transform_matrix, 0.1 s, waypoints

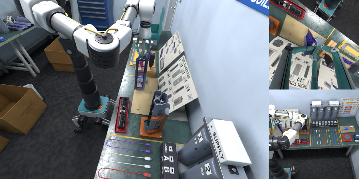R 485 -16 301, 0 5 -100, -3 100 5, 0, tips 0 -7 194, 3 3 199, -2 4 198. Base. Camera 500 -735 754, -5 67 -74, 99 12 4
matrix: -1.000 -0.027 -0.001 0.485 -0.027 0.999 0.048 -0.016 0.000 0.048 -0.999 0.301; gripper: 0.000; thumb: 0.000 -0.007 0.194; index: 0.003 0.003 0.199; middle: -0.002 0.004 0.198
base: 0.000 0.000 0.000

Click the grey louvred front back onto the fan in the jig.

matrix: -0.989 -0.151 -0.002 0.483 -0.151 0.989 0.004 -0.053 0.001 0.004 -1.000 0.332; gripper: 0.083; thumb: 0.000 0.030 0.175; index: -0.049 -0.028 0.157; middle: 0.048 -0.028 0.157
